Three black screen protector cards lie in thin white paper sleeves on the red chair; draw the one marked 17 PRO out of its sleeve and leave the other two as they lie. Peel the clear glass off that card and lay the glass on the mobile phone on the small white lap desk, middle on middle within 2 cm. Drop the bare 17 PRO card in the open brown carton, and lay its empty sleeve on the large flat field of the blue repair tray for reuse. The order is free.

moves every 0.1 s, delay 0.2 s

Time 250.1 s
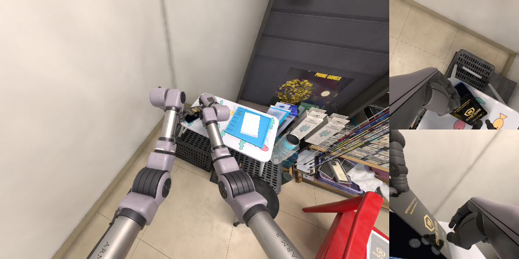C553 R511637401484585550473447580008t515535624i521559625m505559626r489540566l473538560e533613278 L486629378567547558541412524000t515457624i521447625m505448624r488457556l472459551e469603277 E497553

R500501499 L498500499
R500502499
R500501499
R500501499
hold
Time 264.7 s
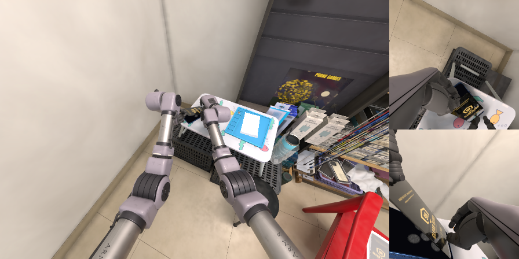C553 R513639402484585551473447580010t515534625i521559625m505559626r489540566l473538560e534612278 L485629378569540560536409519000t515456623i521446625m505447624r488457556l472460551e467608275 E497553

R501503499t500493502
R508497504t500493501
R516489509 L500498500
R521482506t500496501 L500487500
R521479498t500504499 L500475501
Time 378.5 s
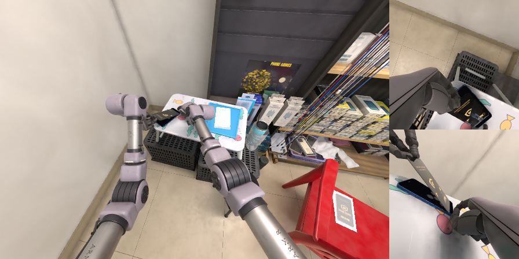C553 R486649389481595525443469576000t532578594i526610622m505540564r489538559l473536554e526599282 L446628368556552565539415534000t515457624i521447626m505448625r488457556l472460551e449616273 E497553

L505489506494500505500
L506489506494500505500
L505489506494499505500
L505491506494499505500
L505491506495500505500
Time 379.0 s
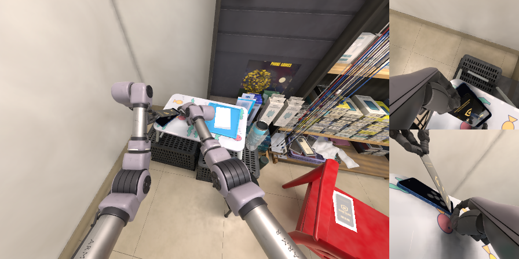C553 R486649389481595525443469576000t532578594i526610622m505540564r489538559l473536554e526598282 L448623370551563559546422543000t515457624i521447626m505448625r488457556l472460551e452604279 E497553

L505492506495500505500
L504493505496500504500
L503494504496500503500
L503495502497500502500
L502496502498500502500
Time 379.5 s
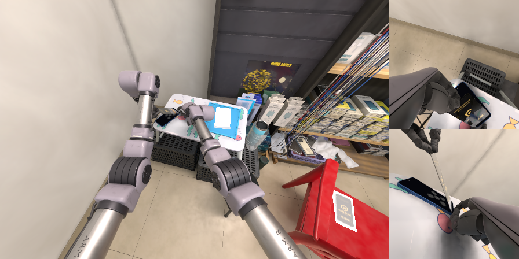C553 R486649389481595525443469576000t532578594i526610622m505540564r489538559l473536554e526598282 L450620373546572553552430550000t515457624i521447626m505448625r488457556l472460551e455592283 E497553

L502498502
hold
hold
hold
L499501499498500501500
L499502498497500502500
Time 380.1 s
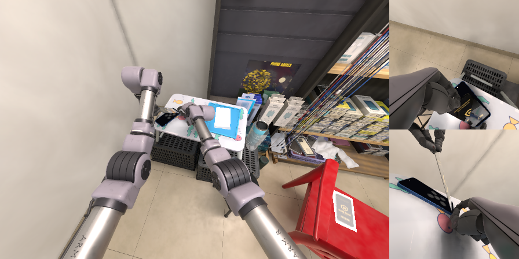C553 R486649389481595525443469576000t532578594i526610622m505540564r489538559l473536554e526598282 L451619374545573552553432550000t515457624i521447626m505448625r488457556l472460551e455589284 E497553

L499502498497500503500
L499502498498500502500
L498502498497500502500
L497503498497500503500
L498502498497500503500
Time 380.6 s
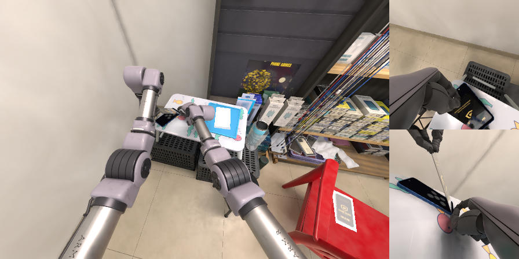C553 R486649389481595525443469576000t532578594i526610622m505540564r489538559l473536554e526598282 L450620372542577548556437554000t515457624i521447626m505448625r488457556l472460551e456586284 E497553

L499503498497500502500
L499503498497500502500
L498503498497500503500
L498502498497500503500
L498502498497500502500
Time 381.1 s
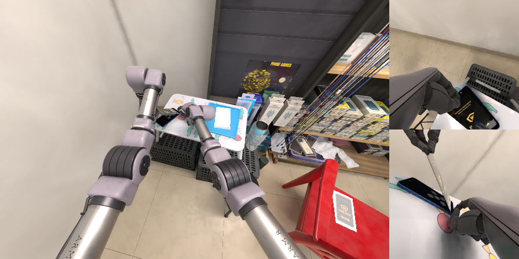C553 R486649389481595525443469576000t532578594i526610622m505540564r489538559l473536554e526598282 L449622371538582544558442557000t515456624i521447626m505447626r488457556l472460551e456582285 E497553

hold
hold
L500500499500500501500
hold
hold
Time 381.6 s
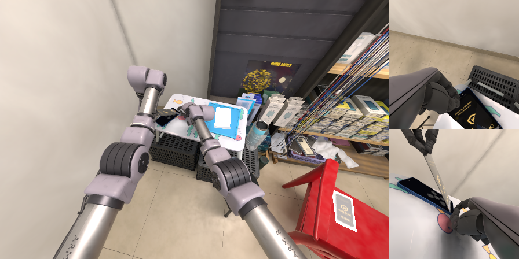C553 R486649389481595525443469576000t532578594i526610622m505540564r489538559l473536554e526598282 L449622371537583542559444558000t515456624i521447626m505447626r488457556l472460551e456580285 E497553

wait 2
R501499500 L500501500
L500501500501500499500
R501496501 L500501500503500497500
R501493501 L499502499505500495500
R500487501 L498502498508500493500t505470484i498520490m500515491
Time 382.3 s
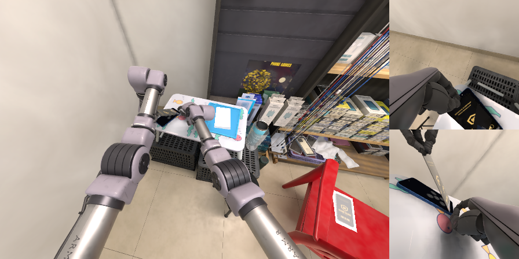C553 R486649389481595525443469576000t532578594i526610622m505540564r489538559l473536554e526598282 L449622371538582543559443557000t515456624i521447626m505447626r488457556l472460551e456583285 E497553

R500485500 L498503497510500492500
R500481499499500500500 L497504496511500491500
R501478499 L496505495511500491500
R501476500499499499500 L496506495509500492500
R501476499 L496508495508500493500
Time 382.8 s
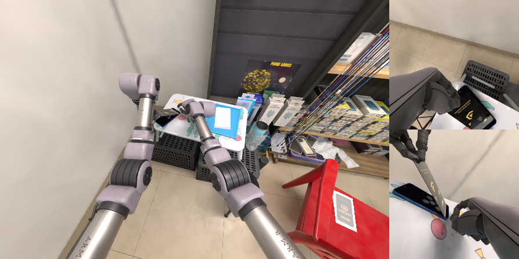C553 R486641389481595524443469576000t532578594i526610622m505540564r489538559l473536554e526599281 L448623370547569555550427547000t515456624i521447626m505448625r488457556l472460551e453602280 E497553

R502476499498498498500 L495509495507500493500
R502480498497498498500 L494510494507500494500
R503482499497498498500 L494511494507500494500
R503486499497498498500 L495512494508500494500
R504490499497497498500 L494512493508500493500
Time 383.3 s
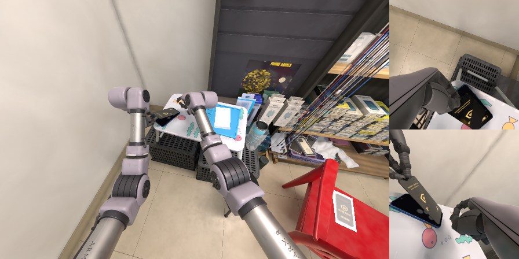C553 R487629388483596521440474575000t532578594i526610622m505540564r489538559l473536554e526595282 L446628367555553565540415535000t515456624i521447626m505448625r488457556l472460551e449615274 E497553

R504494499497497497500 L495512493507501493500
R504498499497497498500 L496511495507501494500
R503499499498497498500 L496510496506500495500
R503500499498498498500 L497509497505500496500
R502499499498498498500 L498507497504500496500
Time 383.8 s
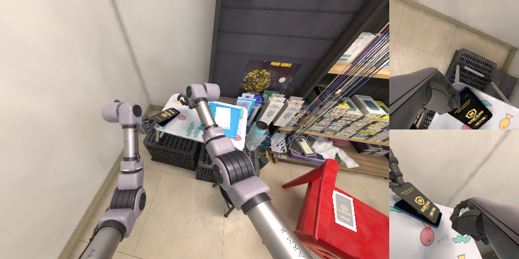C553 R489626387486598515435480573000t532578594i526610622m505540564r489538559l473536554e527589285 L444633365560538570531408524000t515456624i521447626m505448625r488457556l472460551e444626266 E497553

R502500500 L498506498504500497500
L499504499503500498500
R501501500 L499503499
L499501500501500499500
hold
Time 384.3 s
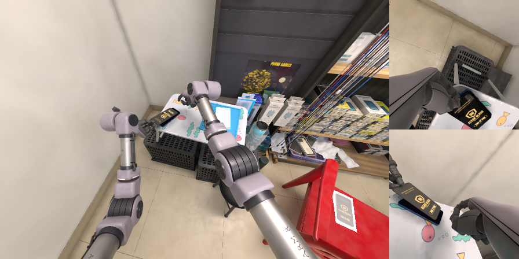C553 R490626387488598513433482572000t532578594i526610622m505540564r489538559l473536554e528586286 L443635364561532572527406519000t515456624i521447626m505448625r488457556l472460551e442630262 E497553

L500500500
hold
hold
hold
hold
Rt500493508i500499500
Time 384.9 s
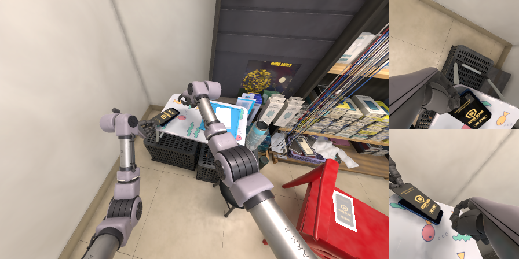C553 R490626387488598513433482572000t532578594i526610622m505540564r489538559l473536554e528586286 L443635364562531572526405518000t515456624i521447626m505448625r488457556l472460551e441631262 E497553

Rt498474523i500498502m500501503r500500501l500500501
Rt490438532i499495503m500501505r500501504l500500502
Rt487431522m500502508r500502506l500501504
Rt487445506m500502507r500502506
Rt491470497m500502505l500501503
Rt495482496
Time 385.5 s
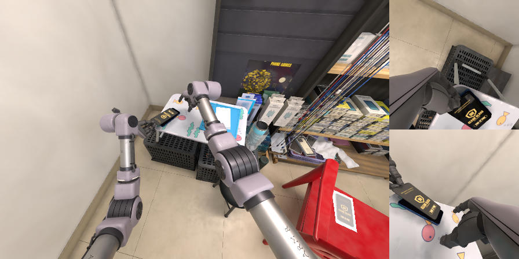C553 R490626387488598513433482572057t519502626i526605625m505542573r489540565l473537558e528586286 L443635364562531572526405518000t515456624i521447626m505448625r488457556l472460551e441631262 E497553

Rm500501501
Rt499494498
hold
hold
hold
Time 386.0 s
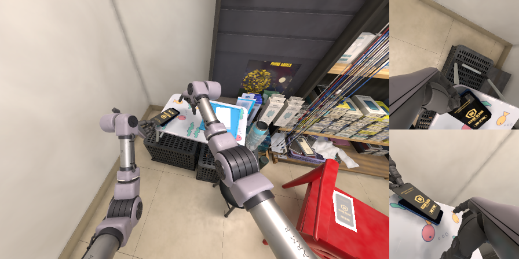C553 R490626387488598513433482572071t515488623i526605625m505543575r489540566l473537559e528586286 L443635364562531572526405518000t515456624i521447626m505448625r488457556l472460551e441631262 E497553

hold
hold
hold
hold
hold
hold
hold
hold
hold
hold
hold
hold
hold
hold
hold
hold
Lt505471485i498521490m500515491
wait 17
R501500500
R503500500 L502500501500501500500 B500500502
R507500500 L506500502 B500500504
R510500501499501500500 L510500504500502500500 B500500507
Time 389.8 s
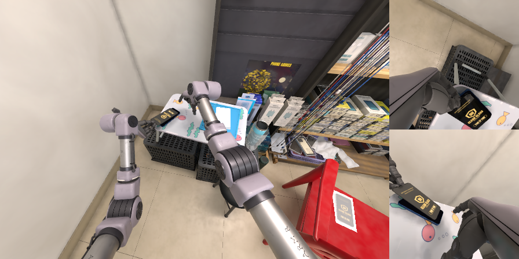C553 R490626387488598513433482572071t515488623i526605625m505543575r489540566l473537559e528587286 L443635364562531572526405518000t515456624i521447626m505448625r488457556l472460551e441631262 E497553

R514500501499502500500 L513500505500502500500 B500500510
R518499501500503500500 L516500506500503500500 B500500513
R521500500500503500500 L518500506500503500500 B500500516
R525500500500504499500 L521500506500503500500 B500500518
R527500500500504499500 L524500506500504500500 B500500520
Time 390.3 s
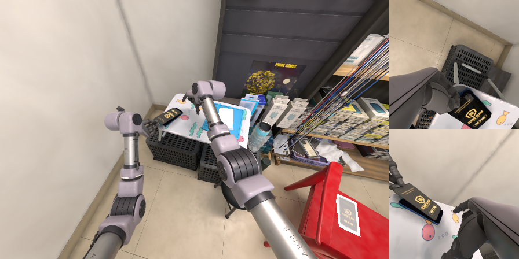C553 R497626388488598513436482575071t515488623i526605625m505543575r489540566l473537559e530592285 L449635366565531570527405517000t515456624i521447626m505448625r488457556l472460551e445629263 E497553

R529500499500504500500 L526500507500504500500 B500500521
R531500499500505500500 L528500508500504500500 B500500523
R532501498500505500500 L530500508500505500500 B500500524
R532501498500505500500 L529500507500505500500 B500500524
R533500498500505500500 L529500506500505500500 B500500524
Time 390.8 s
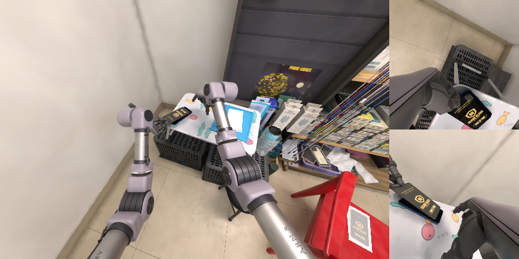C553 R512626387490598514442483579071t515488623i526605625m505543575r489540566l473537559e536601284 L462635370569531565528405515000t516456624i521447626m505448625r488457556l472460551e454624266 E497553

R533500497500505500500 L530499506500505500500 B500500524
R533500496500504500500 L530500505500505500500 B500500524
R531500496500504500500 L528500504500504500500 B500500523
R528500496499504500500 L526500503500504500500 B500500522
R526500496500504500500 L525500503500504500500 B500500520
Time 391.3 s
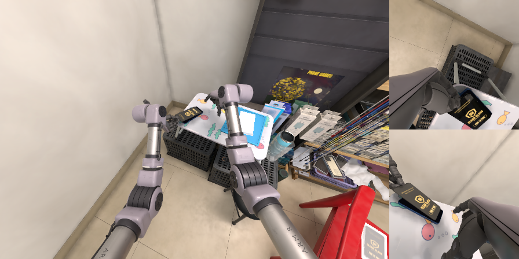C553 R529626386491598515448482584071t515488623i526605625m505543575r489540566l473537559e544608283 L477636372575531558529405513000t516456624i521447626m505448625r488457556l472460551e462620269 E497553

R523500496500504500500 L521500503500503500500 B500500517
R521500496500503500500 L519499502500503500500 B500500515
R517500496500502500500 L516500501 B500500513
R513500497500502500500 L513500501500502500500 B500500510
R508501498 L508500501 B500500507
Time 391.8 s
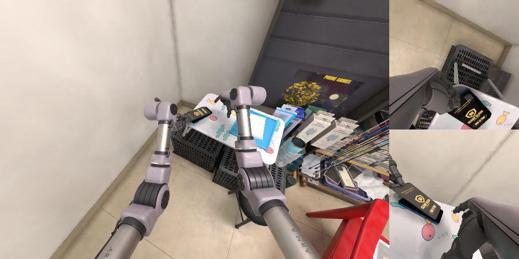C553 R541626384492598516454483587071t515488623i526605625m505543575r489540566l473537559e551612282 L489635373578531554530405511000t516456624i521447626m505448625r488457556l472460551e467616270 E497553

R506500499 L505500501500501500500 B500500504
hold
L501500500
hold
Lt504471486
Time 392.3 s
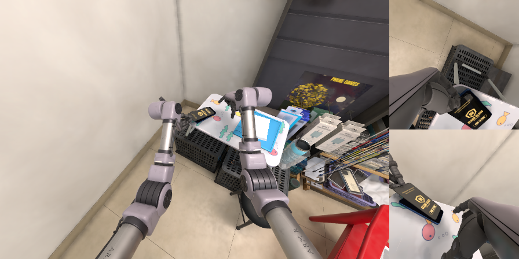C553 R544626383492598516455483588071t515488623i526605625m505543575r489540566l473537559e553613281 L492635374579531552530405511000t516456624i521447626m505448625r488457556l472460551e468615271 E497553

hold
hold
hold
hold
hold
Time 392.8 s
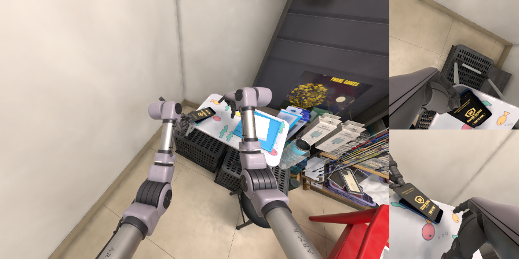C553 R544626383492598516455483588071t515488623i526605625m505543575r489540566l473537559e553613281 L492636374579531552530405511000t515457624i521447626m505448625r488457556l472460551e468615271 E497553

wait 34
R500498500t500509502i499494501
R499496500t500513502i499490501
R496494500499500501500t500514501i499489500
R492495499498500501500t500512500i499490500 L499501501
R488496499497499501500t500511500i499490500 L499502501500499500500
R484496498496499502500t500510500i499490500
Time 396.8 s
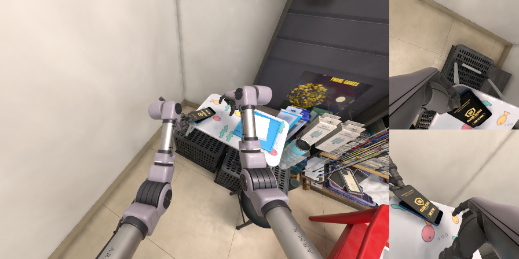C553 R543624383491599514455483588048t515504624i525591625m505543575r489540566l473537559e552612282 L492636374579531552530405511000t515457624i521447626m505448625r488457556l472460551e468615271 E497553

R479495498495499503500t500511500i499490500 L499502500
R475496498494499503500t500511500i499490500
R471497498494499503500t500509500i499489500
R466497497493499504500t500507500i499489500 L499501500
R464498497493499504500t500507500i500495500
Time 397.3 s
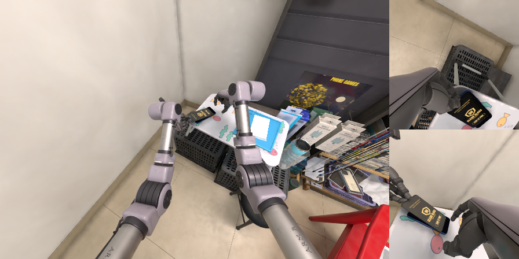C553 R531623381487599505454489588024t515520624i523575626m505543575r489540566l473537559e546607284 L492636374579531553530405511000t515457624i521447626m505448625r488457556l472460551e468615271 E497553

R463498497493499504500t500502500i500495500
R464499497493499503500t500503500
R465499496493499503500t500506498i499492498m500500499r500500499
R466500497494499503500t500501500i500499500r500500501
R469502497495499503500t500503499i500497499r500501500
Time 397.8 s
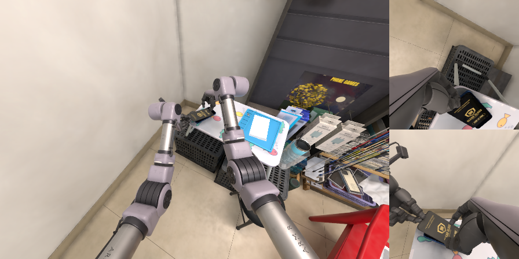C553 R512622379481598492453498588012t515527624i522565625m505543574r489540566l473537559e537598285 L492637374579531553530405511000t515457624i521447626m505448625r488457556l472460551e468615271 E497553

R473503497496500503500t500509498i499491498m500500498r500501498l500500498
R476505497497500502500t500500501i500500501m500500501r500500499l500501500
R482507498t500496501i501505501m500500501r500499501l500500501
R487508499 Lt504470485m500514492
R491509499499500500500
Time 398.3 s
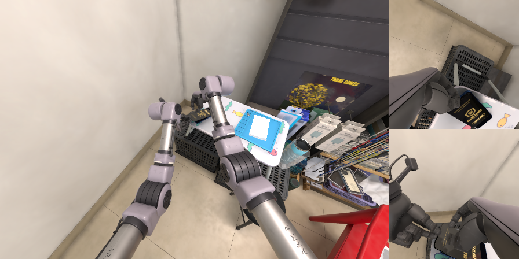C553 R499624377477596486452502588008t515530624i522563625m505543574r489540565l473538559e532593285 L492637374579531553530405511000t515457624i521447626m505448625r488457556l472460551e468615271 E497553

R495509500
R498509500
R499509500
R500508500
R500506500
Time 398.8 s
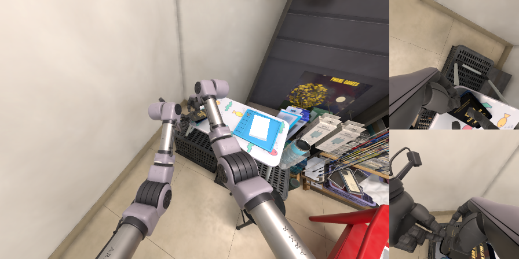C553 R496629377477596485452503588012t515527624i522566625m505543574r489540566l473537560e531593285 L492637374579531553530405511000t515457624i521447626m505448625r488457556l472460551e468615271 E497553

R501504500
hold
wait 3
R499501500500501500500
R498503499500502500500
R496505498500503500500
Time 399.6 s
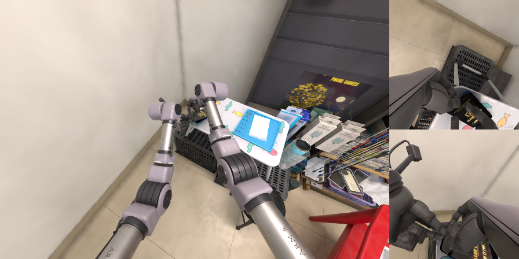C553 R497630377477596485453503588012t515527624i522566625m505543574r489540566l473537560e531594285 L492637374579531553530405511000t515457624i521447626m505448625r488457556l472460551e468615271 E497553

R496506498
R497505499500502500500
R498504499499502500500
R499503500499502500500
R499502500
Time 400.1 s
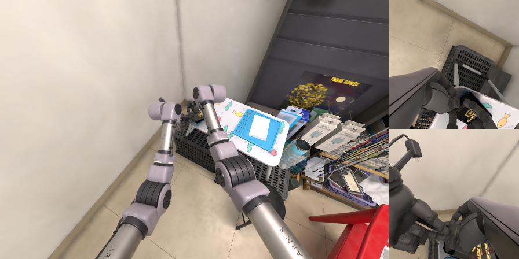C553 R495633377477596486456503590012t515527624i522566625m505543574r489540566l473537560e529597283 L492637374579531553530405511000t515457624i521447626m505448625r488457556l472460551e468615271 E497553

hold
hold
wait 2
R500501500
R499502499
R499502499
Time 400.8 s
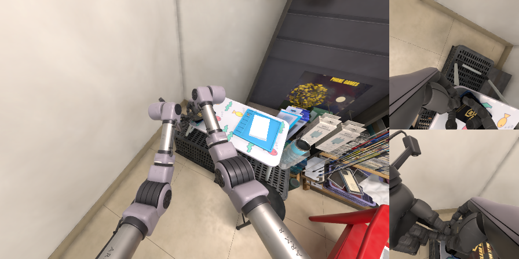C553 R495633376476596485457504590012t515527624i522566625m505543574r489540566l473537560e529597283 L492637374579531553530405511000t515457624i521447626m505448625r488457556l472460551e468615271 E497553

R499502500
R500502500
R500502500
hold
R499503499 L500499500
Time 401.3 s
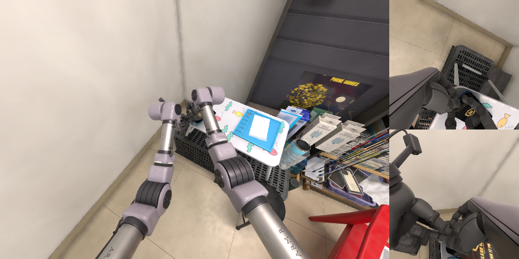C553 R494634376476596485457504590012t515527624i522565625m505543574r489540566l473537560e529598283 L492637374579531553530405511000t515457624i521447626m505448625r488457556l472460551e468615271 E497553

R499503499i500500501
R500500500 L500500500
hold
hold
Rt499500501i500501500
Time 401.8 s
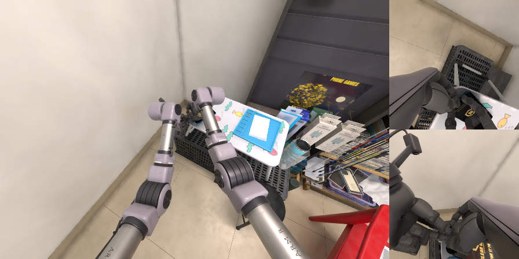C553 R494634376476596485457504590012t515527624i522565626m505543574r489540566l473537560e529597283 L492637374579531553530405511000t515457624i521447626m505448625r488457556l472460551e468615271 E497553

hold
hold
hold
R499501499 L500499500
hold
L500499500
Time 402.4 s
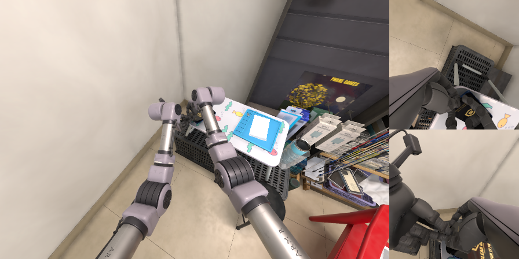C553 R494634376476596485457504590012t515528625i522566626m505543574r489540566l473537560e529598283 L492637374579531553530405511000t515457624i521447626m505448625r488457556l472460551e468615270 E497553

R499502499t501500499
hold
Rt501499499i500499499
hold
hold
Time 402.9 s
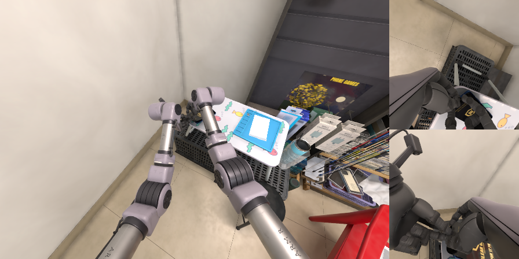C553 R494634376476596485457504590012t515528624i522566626m505543574r489540566l473537560e529598283 L492637374579531553530405511000t515457624i521447626m505448625r488457556l472460551e468615270 E497553

hold
R500502500t501506499i500494499m500500499r500500499l500500499 L500499500
Rt501512497i499488496m500500497r500500497l500500497 L500498500
Rt502516496i499485495
Rt501511497i499492497m500500497r500500497l500500497
Rt500494502i501510503m500500503r500500502l500500502
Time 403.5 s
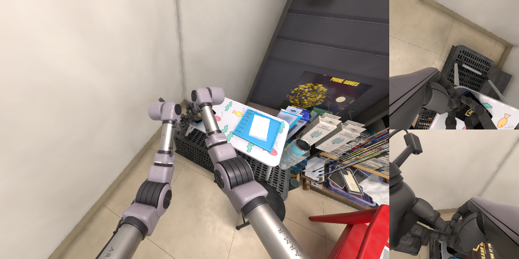C553 R494634376476596485457504590003t515532623i521557623m505544572r489540564l473537558e529598283 L491637374579531553530405511000t515457624i521447626m505447626r488457556l472460551e468615271 E497553

Rt499492502i501512504
Rt499492502i501512503m500500503
Rt499493502i501509502
hold
R500500500 L500500500
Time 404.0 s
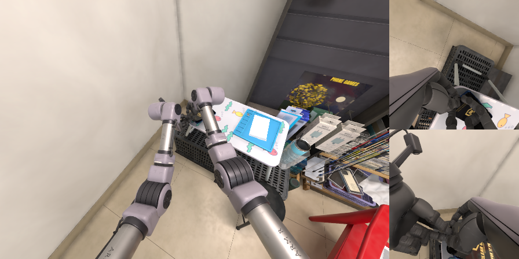C553 R494634376476596485457503590011t515528624i522566626m505543574r489540566l473537559e529598283 L492637374579531553530405511000t515456624i521447626m505448626r488457556l472460551e468615270 E497553

Ri500503501
Rt500497500i500501500
Rt500498500i500499500
Rt501499500
Rt501500500i500498500 Lt506470485
R500502500t501501499i500497499 L500499500
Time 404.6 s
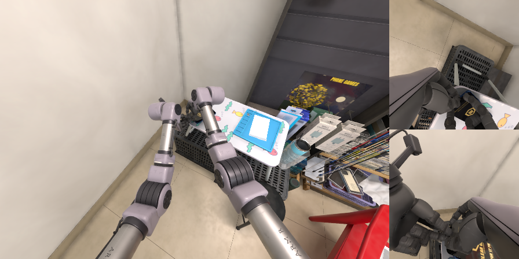C553 R494634376476596485457504590017t515524625i522570627m505543574r489540566l473537559e529598283 L492637374579531553530405511000t515456624i521447626m505448626r488457556l472460551e468615270 E497553

R501502500i499496499
Rt500502499
Rt500503500i500497500
hold
hold
